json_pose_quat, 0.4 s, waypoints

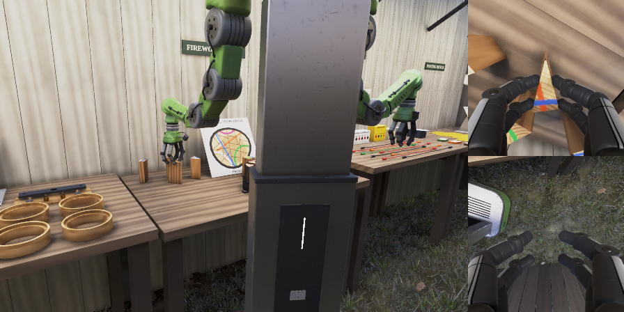R 275 -566 250, 0 0 -100, 36 -93 0, 33, tips 19 -25 147, 18 25 146, -18 25 147, -18 -25 146. L 494 416 110, 0 0 -100, -78 62 0, 12, tips 18 13 146, 18 -15 146, -18 -23 146, -18 24 146. Base. Camera -880 268 484, 96 -10 -25, -10 -100 2
{"right": {"position": [0.275, -0.566, 0.250], "rotation": [0.000, -0.983, -0.185, 0.001], "gripper": 0.033, "thumb": [0.019, -0.025, 0.147], "index": [0.018, 0.025, 0.146], "middle": [-0.018, 0.025, 0.147], "ring": [-0.018, -0.025, 0.146]}, "left": {"position": [0.494, 0.416, 0.110], "rotation": [0.000, 0.434, -0.901, 0.000], "gripper": 0.012, "thumb": [0.018, 0.013, 0.146], "index": [0.018, -0.015, 0.146], "middle": [-0.018, -0.023, 0.146], "ring": [-0.018, 0.024, 0.146]}, "base": [0.000, 0.000, 0.000]}

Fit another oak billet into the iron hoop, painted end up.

{"right": {"gripper": 0.034, "thumb": [0.019, -0.024, 0.146]}, "left": {"position": [0.493, 0.416, 0.119], "gripper": 0.000, "thumb": [0.018, 0.000, 0.140], "index": [0.018, 0.006, 0.137], "middle": [-0.018, -0.003, 0.139], "ring": [-0.018, 0.003, 0.139]}}
